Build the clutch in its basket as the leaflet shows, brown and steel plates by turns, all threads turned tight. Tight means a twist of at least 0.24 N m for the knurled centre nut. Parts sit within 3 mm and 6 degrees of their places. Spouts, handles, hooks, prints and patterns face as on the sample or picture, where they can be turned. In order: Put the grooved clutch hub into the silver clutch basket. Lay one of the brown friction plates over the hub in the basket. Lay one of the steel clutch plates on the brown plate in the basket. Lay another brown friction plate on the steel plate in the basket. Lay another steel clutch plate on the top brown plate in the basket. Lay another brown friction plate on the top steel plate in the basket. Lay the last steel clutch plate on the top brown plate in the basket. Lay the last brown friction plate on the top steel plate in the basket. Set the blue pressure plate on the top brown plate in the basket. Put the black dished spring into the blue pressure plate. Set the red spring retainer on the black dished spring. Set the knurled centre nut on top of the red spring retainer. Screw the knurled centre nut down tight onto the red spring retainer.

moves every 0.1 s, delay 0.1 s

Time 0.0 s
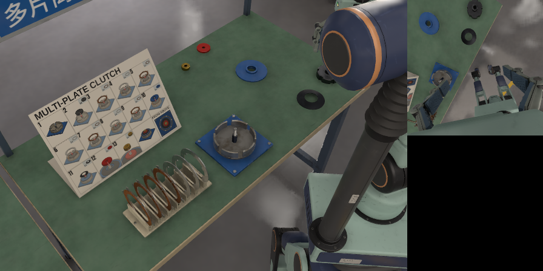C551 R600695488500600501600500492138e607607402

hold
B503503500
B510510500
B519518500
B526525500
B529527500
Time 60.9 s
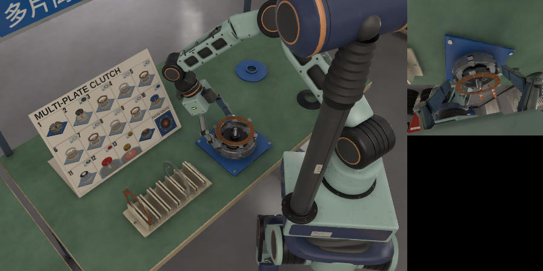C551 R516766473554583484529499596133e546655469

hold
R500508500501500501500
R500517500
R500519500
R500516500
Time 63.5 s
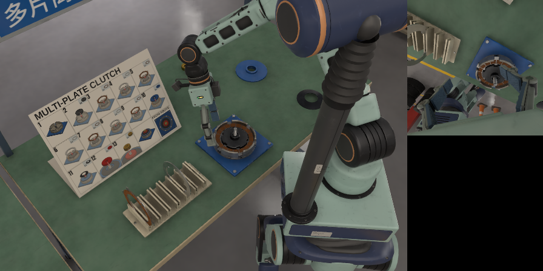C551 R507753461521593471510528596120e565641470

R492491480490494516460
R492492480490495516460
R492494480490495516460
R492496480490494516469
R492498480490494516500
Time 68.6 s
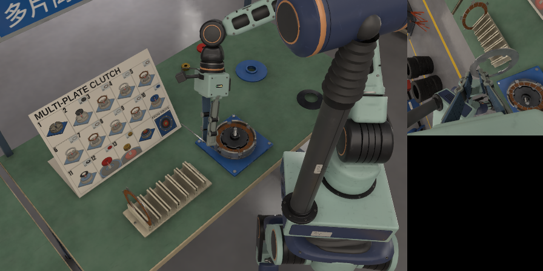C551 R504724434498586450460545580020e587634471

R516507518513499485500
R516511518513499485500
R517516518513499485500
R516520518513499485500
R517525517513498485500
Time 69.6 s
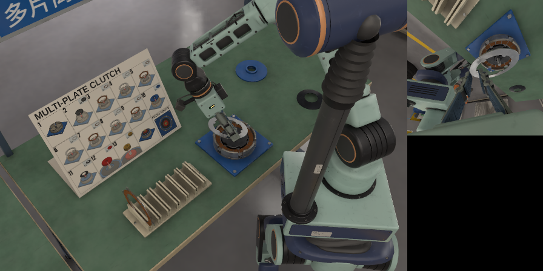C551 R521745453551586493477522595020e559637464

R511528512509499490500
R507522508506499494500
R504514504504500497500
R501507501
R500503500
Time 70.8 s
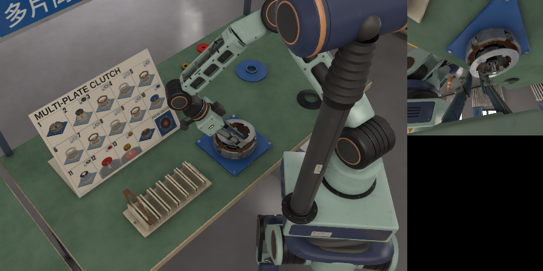C551 R527759458565576505479512597020e547649465

R499512499
R500509499
R500506500501500501500
R500504500501500501510
R500502500500500500508
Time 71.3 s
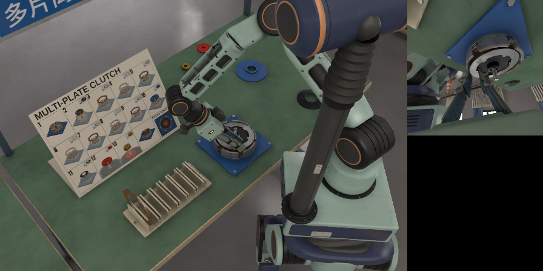C551 R526764458564577506478510597020e545651465

hold
hold
hold
hold
R499491500
R497483498499500501500
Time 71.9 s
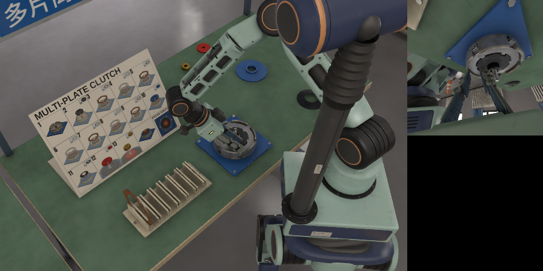C551 R526764458564577506479510597028e545651465

R489481493496500505500
R481485488493501509500
R473489483490501512500
R469491480488501514500e514497508
R466493479487502515500
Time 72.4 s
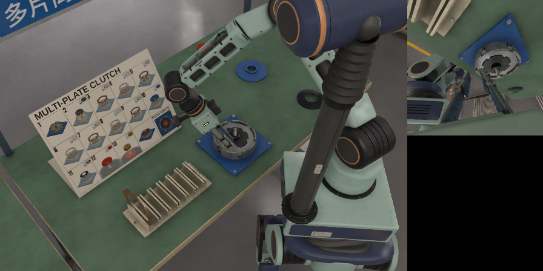C551 R517756452552585497477518596028e550645464

R467495479487502515540
R466496479488502515540
R467496479488501515540
R467495479487501515540
R467495479487502515540
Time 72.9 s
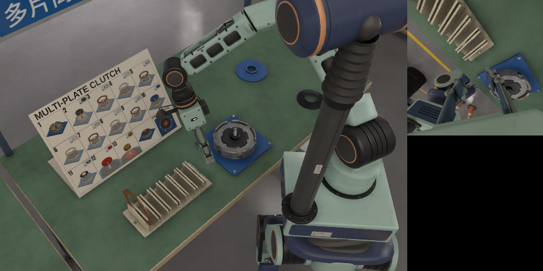C551 R499753441527593476472532591062e556646469

R466495479487502515540
R467495479487502515540e508518517
R467496480488502515540e508520517
R467495480488502515500
R467495479487502516500
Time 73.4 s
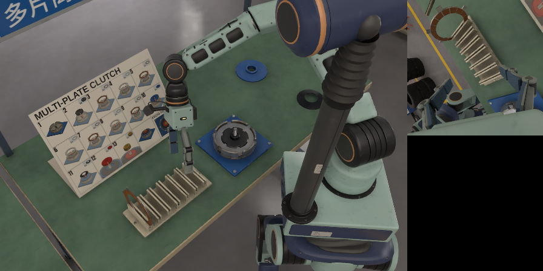C551 R480751430500589454464543583133e560653477

R467495479487501516500
R467495479487501515500
R466495479487502515500
R467495479487502515500
R468495479488502515500
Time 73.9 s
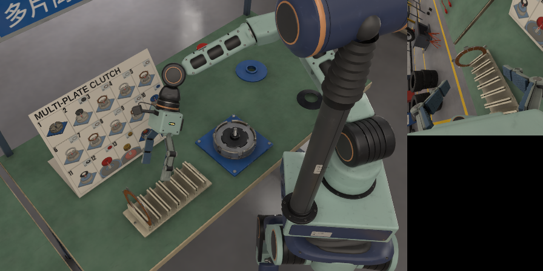C551 R462748419476572435453549573138e560668484

R469497478488502515500
R470499478488502514500
R477502482491502511500
R485504485494501508500
R492504490
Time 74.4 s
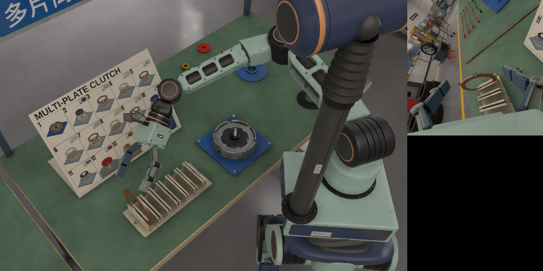C551 R447747408460551424443550565138e557689487

R496503495
R499502498499500501500
R500501499
hold
hold
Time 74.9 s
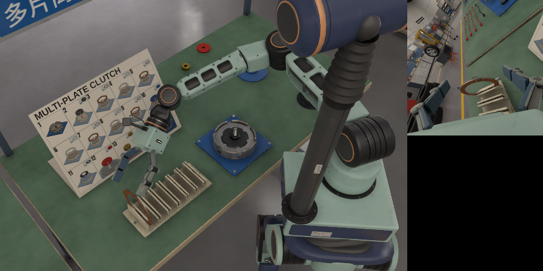C551 R446748406458548423441550563138e556694487

R501507495
R502514491
R503516490
R504514492e500507501
R504509495501501500500
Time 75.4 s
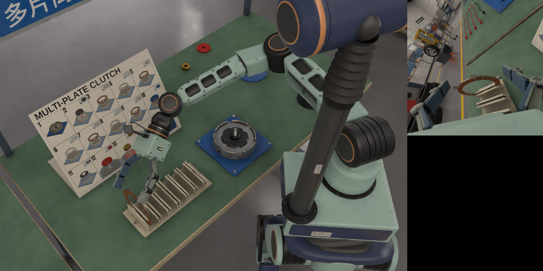C551 R446754403458548423441550563138e555696486

R502505498
R501502500
hold
R500500500500500500484
hold
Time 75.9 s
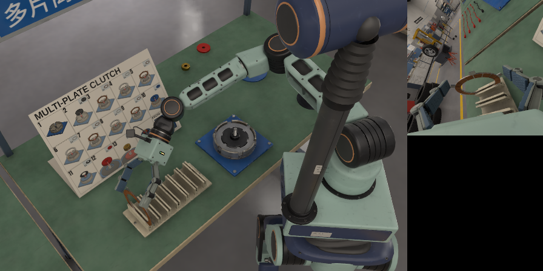C551 R447756402457549424442549564137e555697486

hold
hold
hold
hold
hold
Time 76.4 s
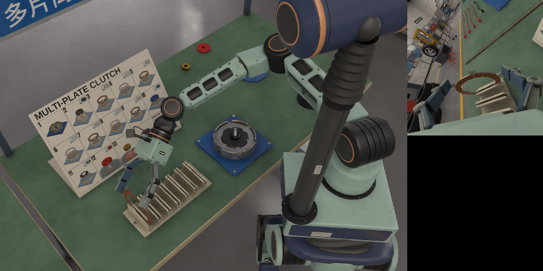C551 R447756402457549424442550564133e555697486

hold
R500491499
R500480499
R500467501e503483501
R502459502500500499500e506474501
R507456508502500495500e508460499
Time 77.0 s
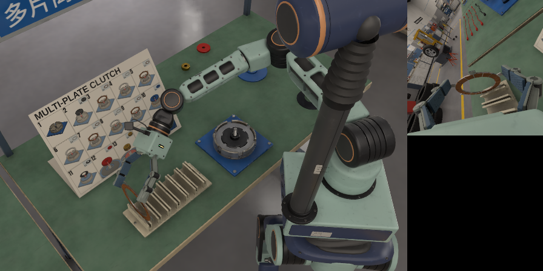C551 R447745402457549424442549565133e556692487

R513459513504501492500e512452497
R519468520506503489500e516450495
R524480525507504486500
R526490528508504484500
R526498528508504484500
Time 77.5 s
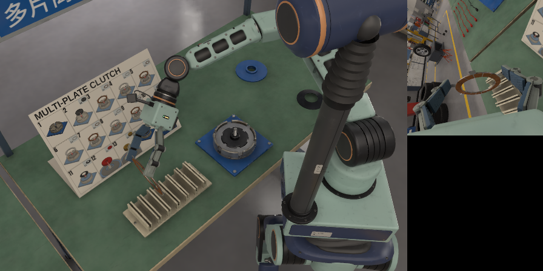C551 R457728411464563432456553572133e563667485

R526503528508504484500
R527505529509504484500
R526507529509504483500
R526509528509504483500
R526511528509504484500
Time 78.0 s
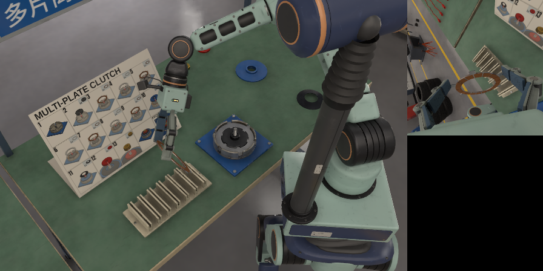C551 R471730427481581445478551583133e568650478

R526512529509504484500e498488491
R526513529509504484500
R526515529509504484500
R526516528509504484500
R527518528509504484500
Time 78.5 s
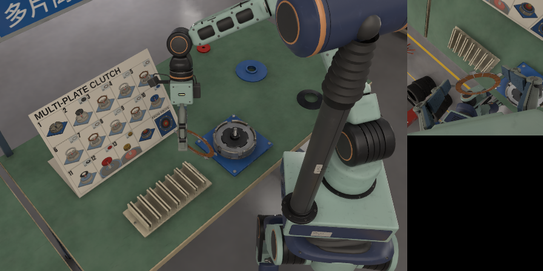C551 R486737442502591459499541591133e567643473

R527520528509504483500
R526520528508504484500
R526522528509504484500
R527524528509505484500e486511501
R527525528509504484500e485515503
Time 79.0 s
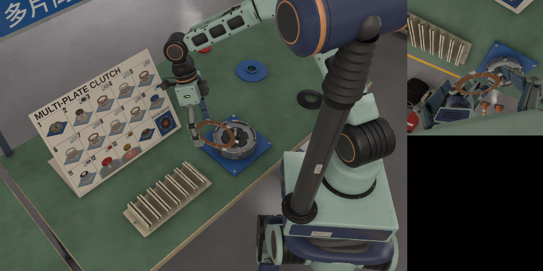C551 R500748457527592472517524596133e561644470

R526525528509504484500
R525526526508504485500
R522525524508503487500
R517521519506502490500
R511517511504502493500
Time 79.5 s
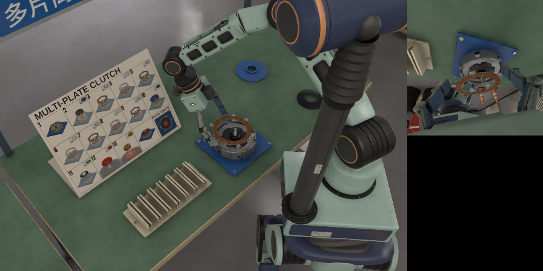C551 R514762471550585482528504596133e552653472

R506511506
R502507502501500499500
hold
hold
hold
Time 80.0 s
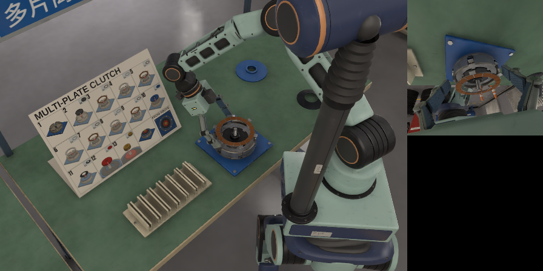C551 R516766473554583484530500595133e549658473

R500507500500500501500
R500514500501500502500
R501516500
R501513500
R500509500
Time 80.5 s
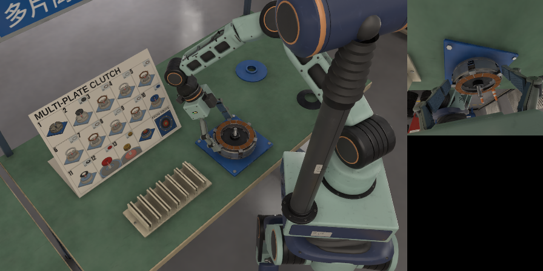C551 R516771473552584484530499596133e549659473

R499505500500500500510
R500502500
R500501500
hold
hold
hold
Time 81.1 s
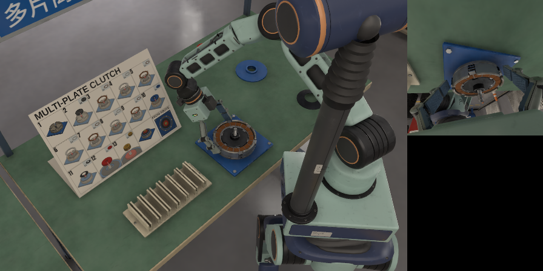C551 R516774473552584484530499596138e548661474

R497490501
R495481503500501500500
R497477508501502501500
R501479516502504502500e513488502
R507480528504508504500e521487506
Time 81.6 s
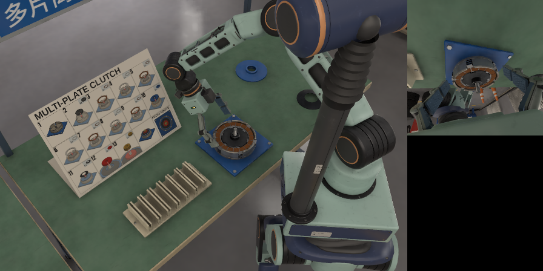C551 R515766476551585484532499595138e549657473

R512482539505512505500
R516484545506514506500
R517486548506515507460
R518488549507515507460
R519490549507515506460
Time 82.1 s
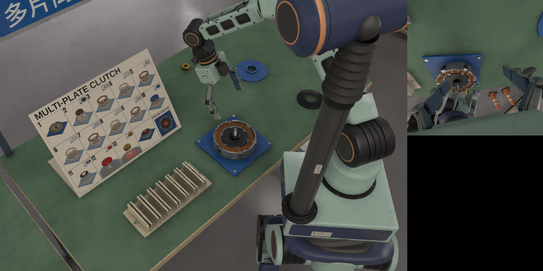C551 R523757498537591483554494584134e563650476

R518493549507515506460
R519496550507515507460e524502509
R519500550507515507463e524506511
R519504550507515507500
R518507550507515507500
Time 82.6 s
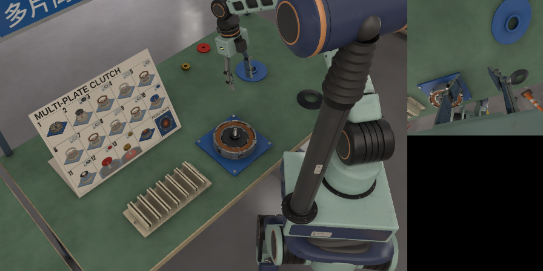C551 R533754525521597486576493564066e576650480

R518510549507515507500
R518512549508515506500
R518515548507515506500
R517516546507514506500
R516517541506512506500
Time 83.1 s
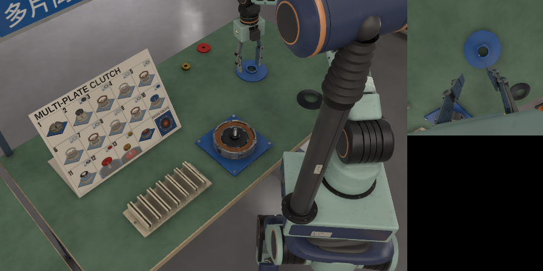C551 R544761552506600494592497540065e584658486

R510516529505509505500
R507514519504506503500
R503509510
R501506504
hold
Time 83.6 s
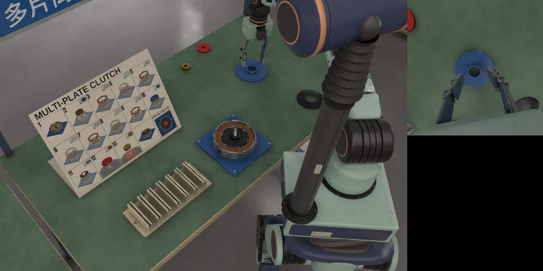C551 R549767563500600500596500528065e587667490

R499501500
hold
hold
R499506498
R499512497
R499514497
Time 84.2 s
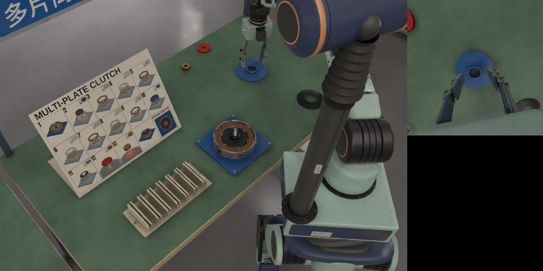C551 R548769563500600500596500528065e586668490

R499511499
R500508500
R500505500
hold
R500500500
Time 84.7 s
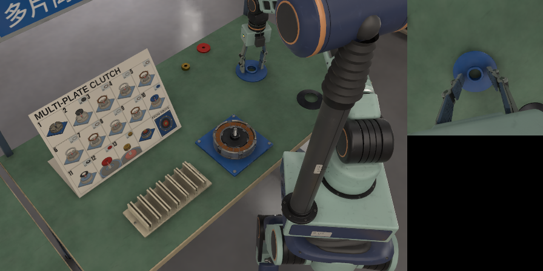C551 R548774563500600500596500528065e586670491

R501500500500501500469e504502501
hold
R500500500500500500500
hold
hold
